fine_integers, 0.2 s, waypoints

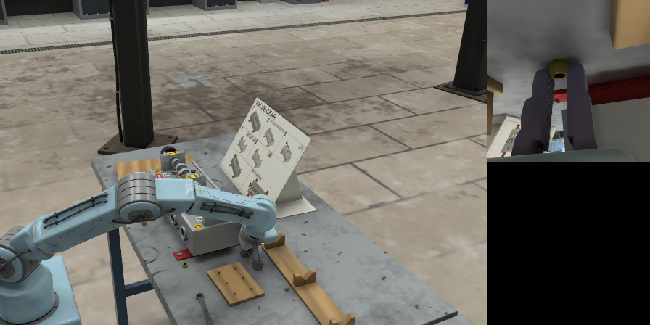R 648 -144 19, -1 42 -91, -100 -1 1, 12. Base. Camera 83 -1295 922, 39 81 -43, 90 -43 1
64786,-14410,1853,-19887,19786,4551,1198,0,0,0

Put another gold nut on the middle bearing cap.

64780,-14268,5052,-19892,19779,4547,0,5,-3,-1
